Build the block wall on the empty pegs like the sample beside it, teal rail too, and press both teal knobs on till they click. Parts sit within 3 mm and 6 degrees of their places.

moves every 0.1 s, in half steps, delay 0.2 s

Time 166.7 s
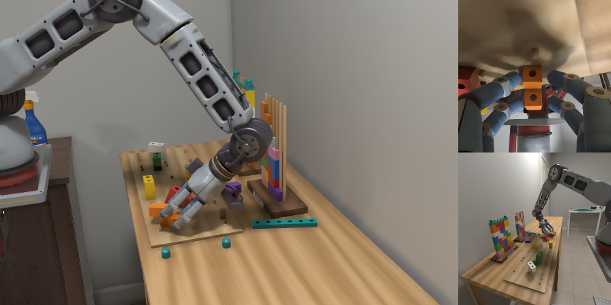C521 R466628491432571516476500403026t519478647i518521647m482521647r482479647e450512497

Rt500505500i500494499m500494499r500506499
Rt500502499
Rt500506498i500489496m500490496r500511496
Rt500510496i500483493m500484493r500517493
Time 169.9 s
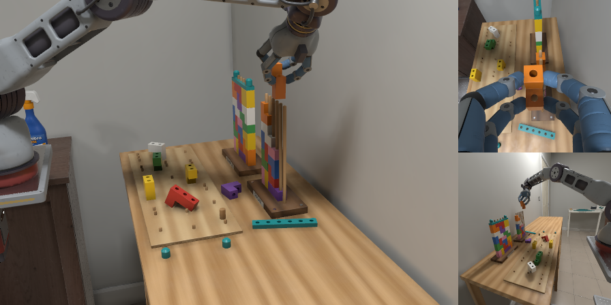C521 R528557511480571568596501527018t519482646i518516647m482517646r482483647e450512495

R502502500500500500500
hold
R500500500
hold
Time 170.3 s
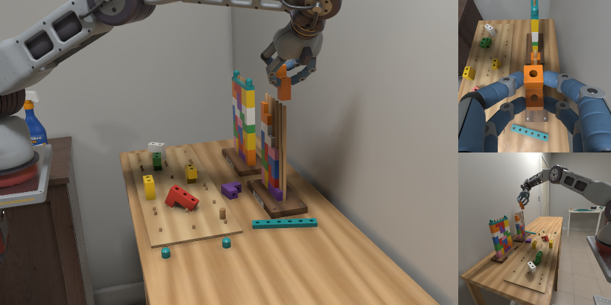C521 R528557511480571568596500528018t519482646i518516647m482517646r482483647e450513495

R500506500502502502500
R500512502
R500516502502502502500
R500514502
R500514500
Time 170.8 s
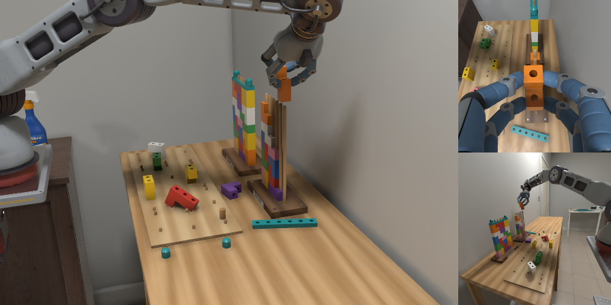C521 R528559511480570569596501527018t519482646i518516647m482517646r482483647e450513495

R500516500
R500520500
R500528500
R500532500
